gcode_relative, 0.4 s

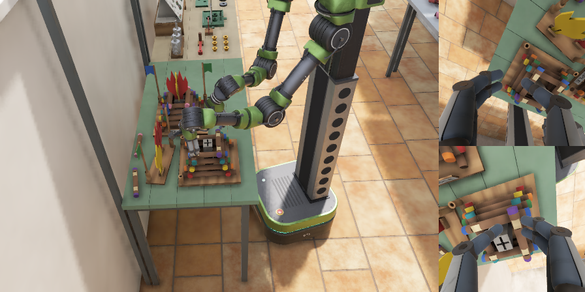R 500 59 1013, -2 1 -100, -90 44 2, 30, tips 0 -24 145, 12 23 146, -12 23 147. L 660 251 1083, 0 0 -100, 13 -99 0, 30, tips 0 24 146, 12 -23 147, -12 -23 147. Base. Camera 822 1360 2203, -18 -69 -71, -96 28 -4

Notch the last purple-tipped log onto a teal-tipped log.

T1 G91 G1 X-0.1 Y-2.6 Z0.6 A0.0 B-0.4 C-0.8 S29.7
T2 G91 G1 X0.0 Y0.0 Z0.0 A0.0 B0.0 C0.0 S30.0
